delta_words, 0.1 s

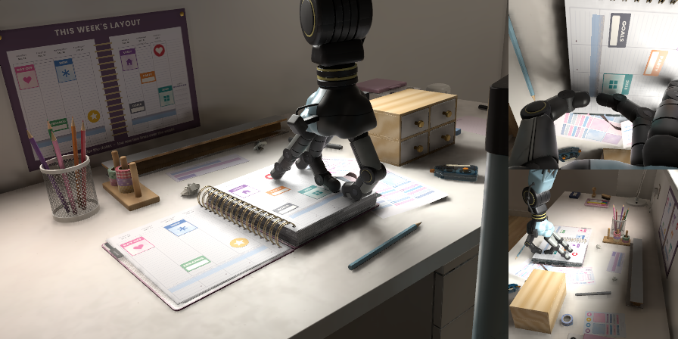R 112 332 734, 1 100 0, -62 0 78, 9, tips 0 -17 157, 30 125 157, 0 15 160, -30 125 157. Base. Camera 361, -3 36 93, 100 9 0

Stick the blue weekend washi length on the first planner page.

R down 2 close 6t500503498i500497503m500494496r500497502 B500500500
